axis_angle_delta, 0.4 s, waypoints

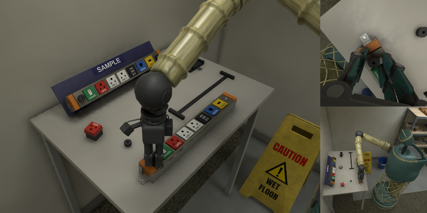R 577 22 926, -1 0 -100, 60 -80 -1, 33. Base. Camera 278 399 1523, 45 -61 -65, -79 -61 2

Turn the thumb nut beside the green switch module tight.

position: 0.0 -0.1 0.0; rotation: 0.00 -0.01 1.00 16.9; gripper: 1.8
base: 0.0 0.0 0.0
